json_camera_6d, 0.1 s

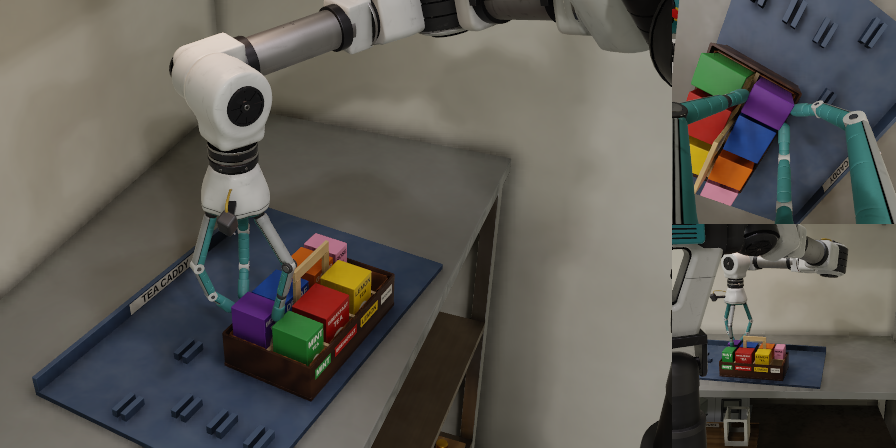R -122 98 1230, -1 84 54, -86 -28 43, 43, tips 0 -53 200, 13 8 200, -13 8 199. Base. Camera 869, 0 -83 -55
{"arm": {"position": [-0.122, 0.098, 1.230], "rotation": [-0.516, 0.462, -0.721, -0.856, -0.284, 0.431], "gripper": 0.043, "thumb": [0.000, -0.053, 0.200], "index": [0.013, 0.008, 0.200], "middle": [-0.013, 0.008, 0.199]}, "base": [0.000, 0.000, 0.000]}

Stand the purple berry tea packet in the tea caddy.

{"arm": {"position": [-0.122, 0.100, 1.232], "rotation": [-0.516, 0.461, -0.722, -0.856, -0.285, 0.430], "gripper": 0.028, "thumb": [0.000, -0.047, 0.200], "index": [0.011, 0.004, 0.199], "middle": [-0.011, 0.003, 0.198]}, "base": [0.000, 0.000, 0.000]}
